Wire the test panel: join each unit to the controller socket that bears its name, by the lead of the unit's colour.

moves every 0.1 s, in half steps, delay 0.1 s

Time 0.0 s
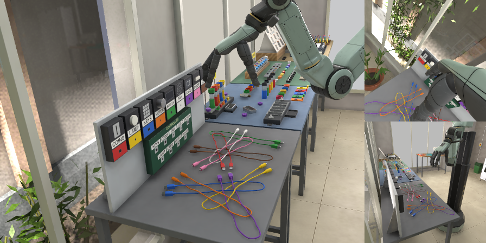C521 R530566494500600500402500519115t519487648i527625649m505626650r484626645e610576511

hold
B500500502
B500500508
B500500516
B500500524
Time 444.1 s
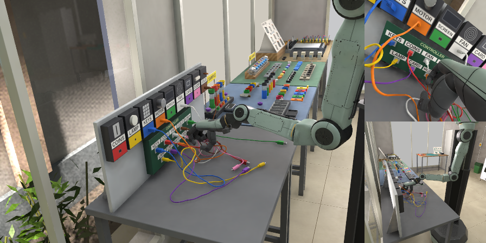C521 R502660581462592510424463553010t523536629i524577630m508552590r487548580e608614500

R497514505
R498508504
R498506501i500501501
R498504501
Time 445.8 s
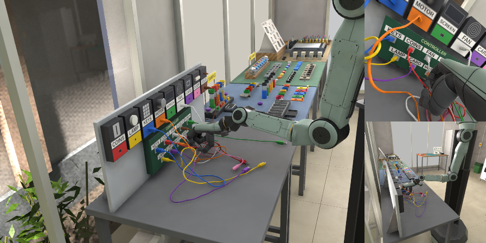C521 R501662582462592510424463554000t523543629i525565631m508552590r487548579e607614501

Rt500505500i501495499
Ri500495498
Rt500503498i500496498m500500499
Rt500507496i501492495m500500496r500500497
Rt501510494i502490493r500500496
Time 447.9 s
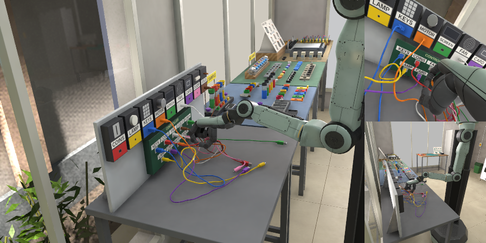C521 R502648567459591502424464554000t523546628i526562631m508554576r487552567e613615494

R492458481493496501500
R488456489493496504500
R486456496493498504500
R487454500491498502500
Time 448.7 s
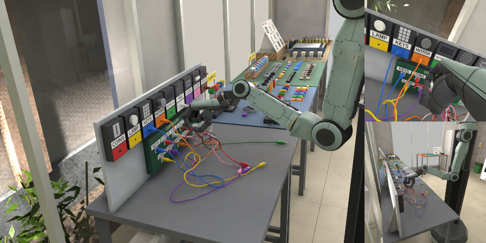C521 R497629563457590491422468555000t523546628i526562631m508554576r487552567e607614500

R496482501
R497490500
hold
hold
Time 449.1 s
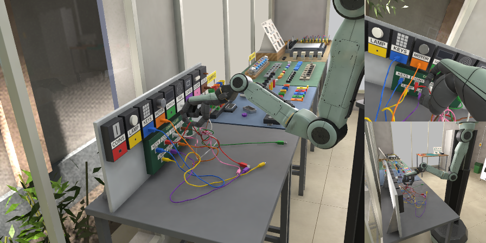C521 R496626564457590489422469555000t523546628i526562631m508554576r487552567e605614501

hold
R502500499
R505506496497500497500
R509516495498500491500
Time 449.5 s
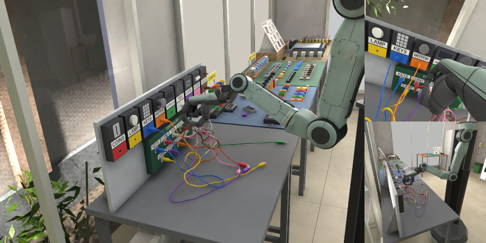C521 R496626564457590489422469555000t523546628i526562631m508554576r487552567e606614501

R512530493497502484500
R517544489497502477500
R517550489497502474500
R516554492497502474500
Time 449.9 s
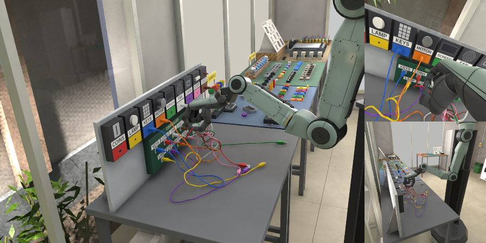C521 R500634562469594487420481556000t523546628i526562631m508554576r487552567e605614501

R512554495497502474500
R507550502499502477500
R503536503499500483500
R501524502501500489500
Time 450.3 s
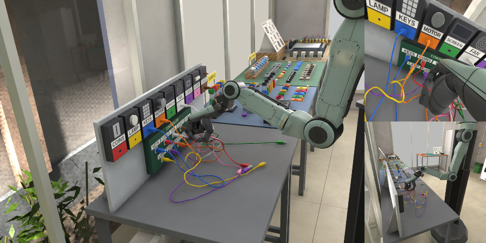C521 R503645561485598486419496558000t523546628i527562631m508554576r487552567e603613502

R501512502501500494500
hold
hold
hold
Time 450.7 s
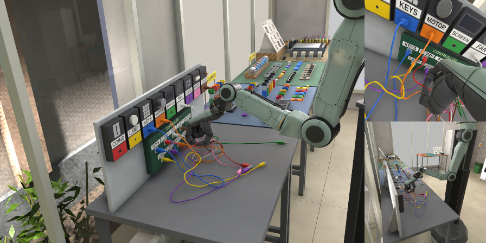C521 R503648561490598486418500558000t523546628i527562631m508554576r487552567e601613503

Rt500508496
R500498500502500499500t499501501i499500500m500500503r500498503
R502496499t498484508i496518507m500499507r500497508
R502494499t495476509i494531509m500497510r500498507
R501494502502500499500t496473508i495529507m500499509r500498508
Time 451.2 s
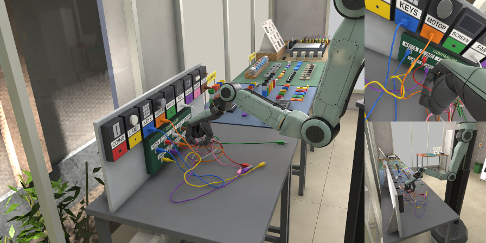C521 R503648561490599486418500558000t522542631i525567633m508553579r487550571e601613503

R501494502t497482503m500501507r500499506
R500494500502500499500t499493501i499505500
R503494500503500497500t500499500
R503492500
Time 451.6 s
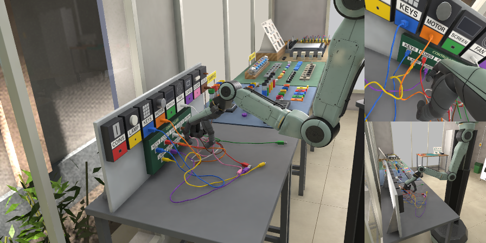C521 R503646561491599487418500558040t518515639i520596640m508553590r487548580e601613503

R506486501t502501500
R508474504500502500500
R512466505500504500500
R515464506
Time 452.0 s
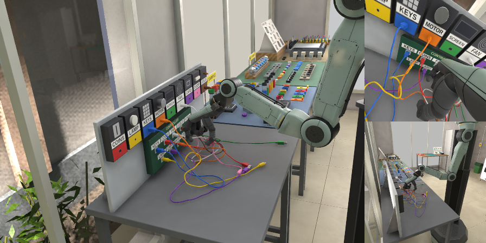C521 R505643562492599488419500558039t519516639i520596640m508553590r487548580e601613503

R514464504500502500500
R510470502500502500500
R507480502
hold
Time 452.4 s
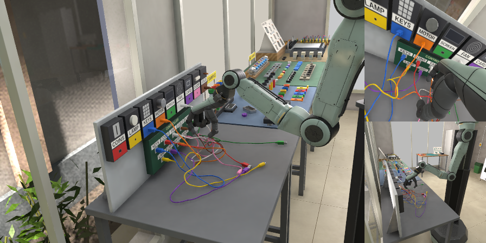C521 R508635563491599489420500560039t520517639i520596640m508553590r487548580e600613504

R501498502500502500500
R500500500
hold
R503500500t501502497i501498497
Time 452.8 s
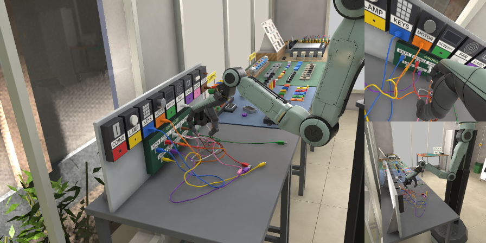C521 R508634563491599489421500561039t520517639i520596640m508553590r487548580e600613504

R512498505t502505491i502495491
R527498514502504499500t502508491i502492492
R549496525502508499500t502509494i502491495
R566496536500512500500t501510498i501490499
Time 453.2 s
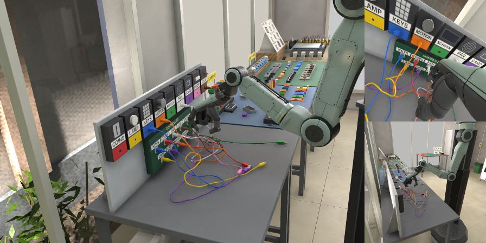C521 R511634565491599489421500562030t521522631i522590632m508553590r487548580e602613504

R574500546500514500500i501490499
R570506554500514497500i501495500
R559514563500516497500t500504500i501495500
R551522572502520496500t500504500i500499500
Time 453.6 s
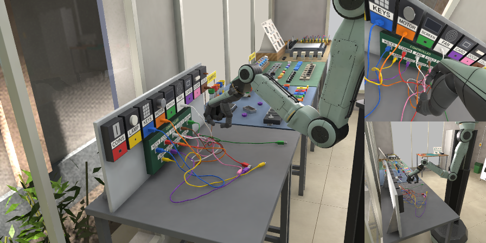C521 R526634574491599490428500569015t522532629i523578630m508553590r487548580e607614503

R547526576505520496500t500499499i500497499m500500499r500500499
R541530575505518496500i500499500r500500499
R528538575503518497500t500501500r499500500
R511544574503518497500t500504500r500500501
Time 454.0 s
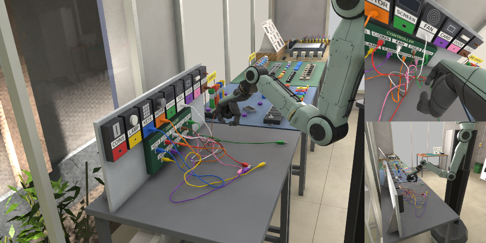C521 R538641593491599493440500580012t522533628i524576630m508553589r487548579e607613507

R495550566503516497500t500504500m500500501
R483550558503512497500t500502499i500497499m500499500r500500499
R484540544503508497500t500499500i500499500r500500499
R489526527503506497500t500500499i500499500
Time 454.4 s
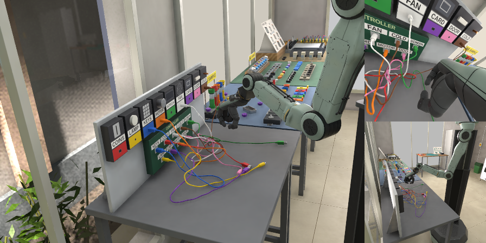C521 R537650606492600494448501585008t522537628i524575630m508553589r487548580e604612513

R492512512t500501501i500501501m500500501r500500501
Ri500501500
hold
hold
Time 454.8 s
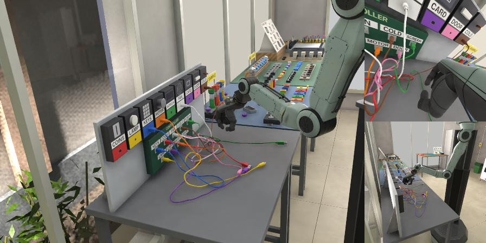C521 R536654610493600496450500587007t522537629i524575631m508552590r486548580e602611515

R491498505495492504500
R482498510488482505500
R467498517481470505500
R457500520474460506500
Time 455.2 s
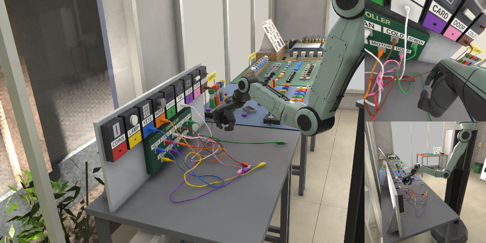C521 R534654610492599491445503583007t522538629i524575630m508552590r486548580e601610519

R454502517474462506500
R456508510480468504500
R460514499486474501500
R467516491491482502500
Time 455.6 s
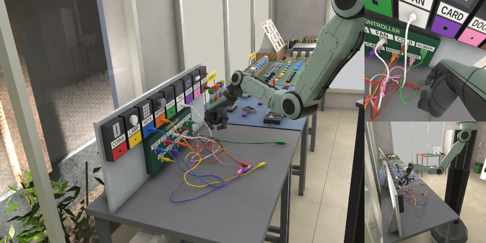C521 R524655613494596471424514563007t522538629i524575630m508552590r486548580e593601537

R477514491494490502500
R485510494496494501500
R493504498
hold
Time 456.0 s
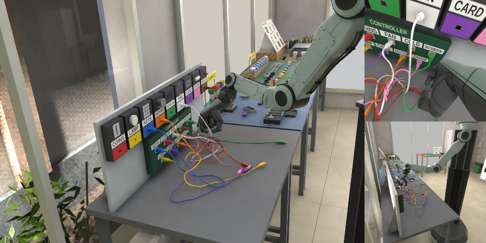C521 R518658611497594465417517554007t522538629i524575630m508552590r486548580e589596543

hold
R499502496
R499504493
R500508487
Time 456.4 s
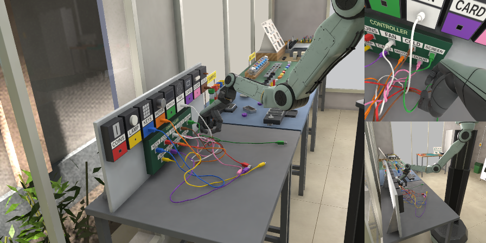C521 R518658611497594465417517554007t522538629i524575630m508552590r486548580e589596543

R500512484
R500514484
R499512486
R498510491
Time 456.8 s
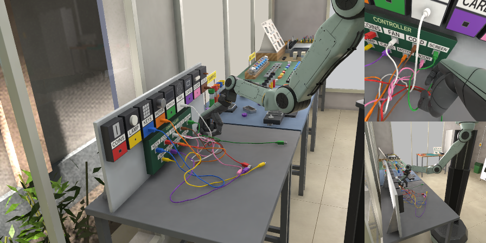C521 R518661607497594465417517554007t522538629i524575630m508552590r486548580e590598539

R497506497
R499502498
hold
hold
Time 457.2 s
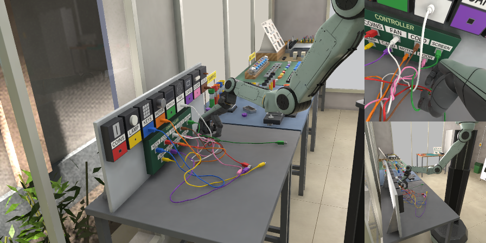C521 R518662606497594465417517554007t522538629i524575630m508552590r486548580e589598539

Rt500503500i500497500
Rt500504500i501495500
Rt500504500
Rt500503500i501495500
Rt500503499i500495500
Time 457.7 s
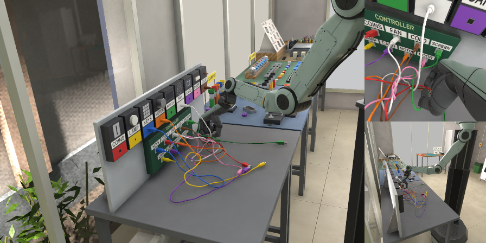C521 R518662606497594465417517554000t523542629i525570630m508552590r486548580e589598539

Rt500503499i500495500
Rt500504500i500495500
Rt500504500i501495500
Rt500505499i501495499
Rt500502498i501498498m500500499
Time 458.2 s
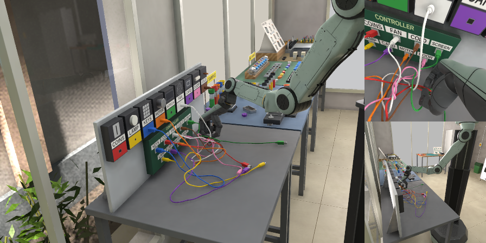C521 R518662606497594465417517554000t523544630i525565632m508552590r486548580e589598539

Rt500505497i501495497m500500498r500500498
Rt500508496i501493496m500499496r500500496
Rt501509496i501491496m500500496
Rm500500496r500500496
Rm500500496r500500497
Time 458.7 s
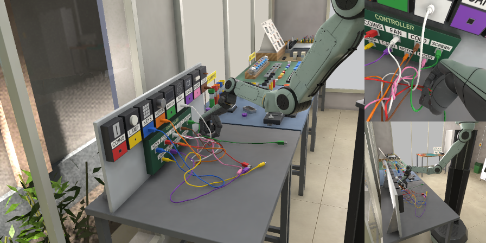C521 R518662606497594465417517554000t523545629i525563631m508552585r486548576e589598539

Rm500500496r500500497
Rm500500496r500501497
R503500503m500500496r500501497
R506498508502502499500m500500496r500501497
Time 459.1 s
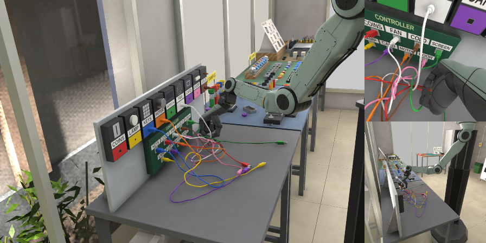C521 R518662607497594465417517554000t523545629i525563631m509552580r486549571e589598539

R511496514503502500500m500501497r500501497
R519496520506502501500
R526494528507502502500m500502499r500501498
R527494532507502502500m500501499r500502499
